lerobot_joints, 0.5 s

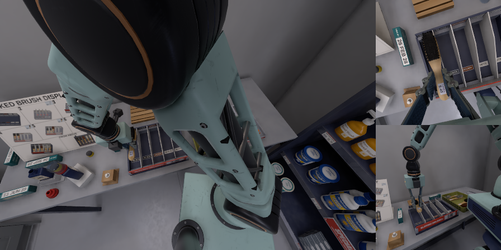R joints -71 27 2 115 -15 34 65, 204 429 125, 15 5 -99, 34 -94 0, 21. Torso joints 394. Base. Camera -12 142 696, 53 6 -85, 11 -99 0
{"j1.pos": -70.6, "j2.pos": 26.7, "j3.pos": 2.0, "j4.pos": 115.0, "j5.pos": -14.8, "j6.pos": 33.8, "j7.pos": 64.5, "grip.pos": 15, "t1.pos": 394.0, "forward.pos": 0.0, "left.pos": 0.0, "turn_left.pos": 0.0}

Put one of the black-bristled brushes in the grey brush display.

{"j1.pos": -71.4, "j2.pos": 29.9, "j3.pos": 2.0, "j4.pos": 114.4, "j5.pos": -15.9, "j6.pos": 31.2, "j7.pos": 64.6, "grip.pos": 10, "t1.pos": 394.1, "forward.pos": 0.0, "left.pos": 0.0, "turn_left.pos": 0.0}
